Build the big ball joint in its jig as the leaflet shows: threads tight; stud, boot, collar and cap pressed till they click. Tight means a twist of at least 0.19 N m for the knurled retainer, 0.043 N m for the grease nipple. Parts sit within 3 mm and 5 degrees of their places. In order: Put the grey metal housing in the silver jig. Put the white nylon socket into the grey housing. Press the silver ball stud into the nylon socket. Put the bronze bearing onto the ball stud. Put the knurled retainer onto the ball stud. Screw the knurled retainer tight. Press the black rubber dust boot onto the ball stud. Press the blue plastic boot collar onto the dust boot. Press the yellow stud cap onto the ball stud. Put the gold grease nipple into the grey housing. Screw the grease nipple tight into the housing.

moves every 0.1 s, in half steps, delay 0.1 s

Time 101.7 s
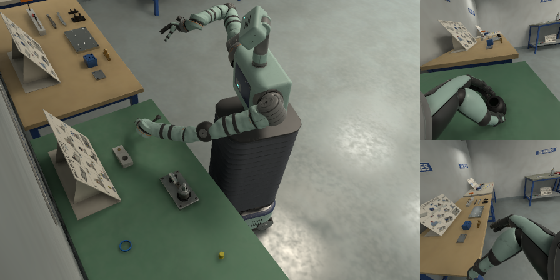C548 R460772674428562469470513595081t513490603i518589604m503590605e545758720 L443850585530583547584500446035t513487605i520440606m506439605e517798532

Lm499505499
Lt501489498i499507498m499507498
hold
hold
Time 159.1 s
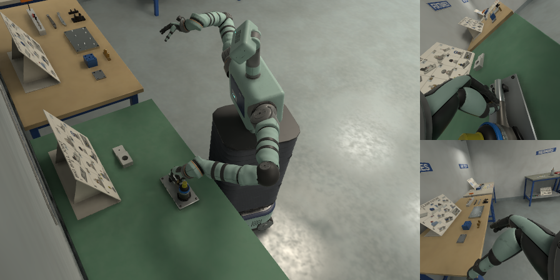C548 R460772674428562469470513595081t513490603i518589604m503590605e541771719 L489838494500600500587500451000t514469604i520461604m504451605e570767453

Lt499501500m500498500
Lt499502500i500497500m500497500
Lt499508499i501486501m500492500
Lt499509499i501483501m501494500
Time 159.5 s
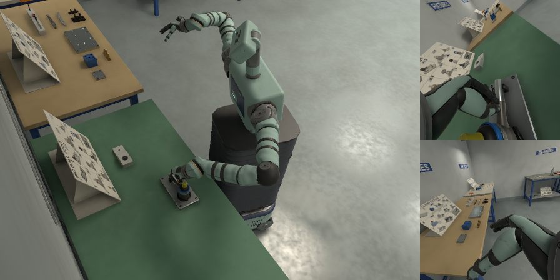C548 R460772674428562469470513595081t513490603i518589604m503590605e541771719 L489838494500600500587500451004t513471605i520460604m504448605e570767453

Lt500505500i501481501m501498500
Li499492501
L503498501500482500500i499499501
L504500500499448498500i499503500
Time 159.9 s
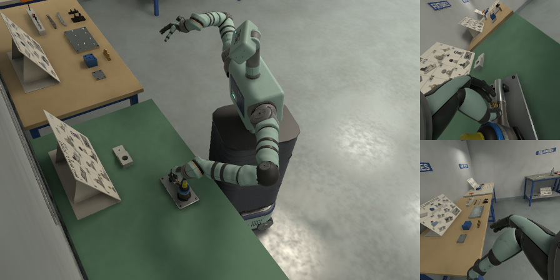C548 R460772674428562469470513595081t513490603i518589604m503590605e541771719 L489838493500600500587500451023t513478604i521441605m505444605e570767453

L502500499499426498500i500503500
L499498498498412501500
L499498498499404503500t500497500i500503500m500502500e465518503
L499498498499402503500t500496499i500501500m500502499
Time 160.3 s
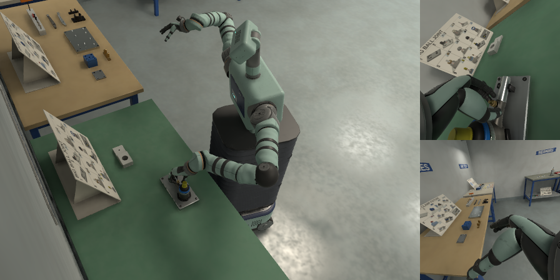C548 R460771674428562469470513595081t513490603i518589604m503590605e541771719 L489839493502600500600498500021t513478605i520444605m505444605e569769453

L499498498498412501500t501490497i499504499m500505498
L500496500496448502500t500497500i500501500m500502500
Lt500493498i500504499m500504499
Lt501488496i499506498m500505498
